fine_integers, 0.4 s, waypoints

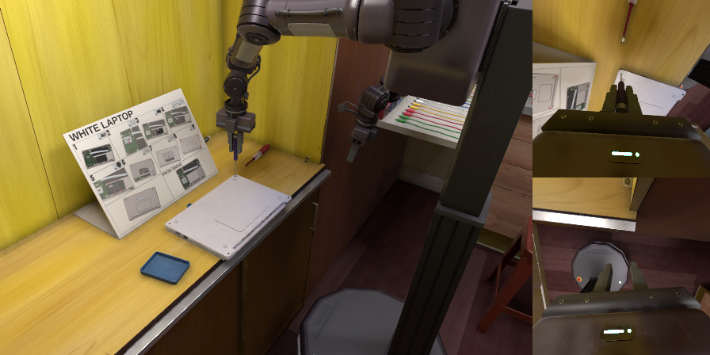R 254 -182 842, 17 3 -99, 16 -99 0, 32. L 549 74 883, 0 0 -100, -98 -22 0, 15. Base. Camera -104 1006 1501, 42 -73 -54, -85 -53 5
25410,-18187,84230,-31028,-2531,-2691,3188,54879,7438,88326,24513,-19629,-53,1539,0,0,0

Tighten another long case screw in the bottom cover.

25480,-18201,84209,-31037,-2528,-2679,3188,54838,7390,88565,25380,-18473,5,7,0,14,-4
